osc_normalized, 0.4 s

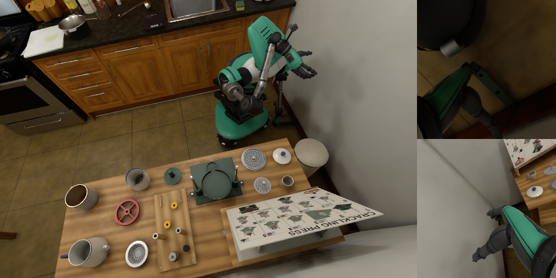R 451 73 1102, 37 86 -37, 84 -47 -27, 96, tips 15 -12 123, 21 106 124, 4 106 125, -13 107 122, -28 104 102. L 220 386 118, 25 72 -65, 20 62 76, 96, tips 15 36 106, 21 -129 107, 4 -130 108, -12 -131 105, -31 -125 83. Base. Camera 910 -714 1762, -47 18 -86, 49 87 -9

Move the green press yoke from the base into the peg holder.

[0.000, 0.000, 0.000, 0.000, 0.000, 0.000, -1.00, 0.000, 0.000, 0.000, 0.000, 0.000, 0.000, 0.000, 0.000, 0.000, 0.000, 0.000, 0.000, 0.000, 0.000, 0.000, 0.000, 0.004, 0.024, 0.000, 0.000, 0.000, -1.00, 0.000, 0.000, 0.000, 0.000, 0.000, 0.000, 0.000, 0.000, 0.000, 0.000, 0.000, 0.000, 0.000, 0.000, 0.000, 0.000, 0.000, 0.000]
